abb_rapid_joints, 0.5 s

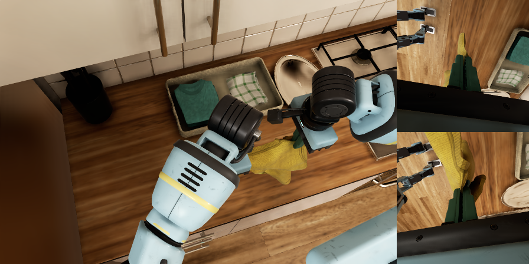R joints 139 3 -90 63 120 -106 -25, 466 11 1287, -1 0 -100, 100 -1 -1, 3. L joints 150 32 -106 85 -54 102 -39, 462 189 1286, -1 0 -100, 100 0 -1, 2. Torso joints 477. Base. Camera 265 317 1944, 40 -13 -91, -29 -96 1
T_ROB_R: MoveAbsJ [139.5,3.1,-90.1,63.0,119.7,-105.8,-25.4], vmax, fine, tool0;
T_ROB_R: g_MoveTo 2.6;
T_ROB_L: MoveAbsJ [150.2,32.2,-106.3,84.5,-54.1,101.9,-39.5], vmax, fine, tool0;
T_ROB_L: g_MoveTo 2.3;
Set_torso [477.1];
Set_base [0.0,0.0,0.0];

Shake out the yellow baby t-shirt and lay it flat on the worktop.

T_ROB_R: MoveAbsJ [141.1,-4.4,-89.6,43.3,116.7,-112.9,-36.3], vmax, fine, tool0;
T_ROB_R: g_MoveTo 0.1;
T_ROB_L: MoveAbsJ [149.6,26.1,-105.2,69.9,-55.1,107.8,-46.0], vmax, fine, tool0;
T_ROB_L: g_MoveTo 0.0;
Set_base [-0.1,0.1,0.0];
